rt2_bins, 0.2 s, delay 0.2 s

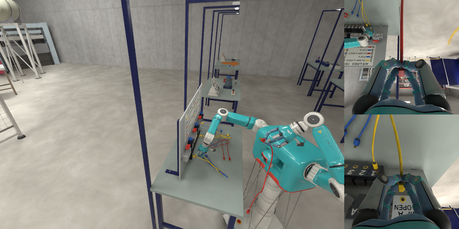R 549 -278 200, 26 -11 -96, 91 36 20, 12, tips 0 -10 122, 8 0 123, 0 15 123, -18 0 123. L 376 196 681, 60 -32 -73, -12 87 -48, 11, tips 0 8 121, 9 0 122, 0 -16 122, -16 0 123. Base. Camera 965 785 1230, -14 -86 -48, -98 18 -2

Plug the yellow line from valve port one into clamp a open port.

0 138 124 122 128 128 127 255 128 128 128 128 128 128 128 128 128 128 128 128 128 128 128 128 128 128 255 128 128 128 128 128 128 128 128 128 128 128 128 128 128 128
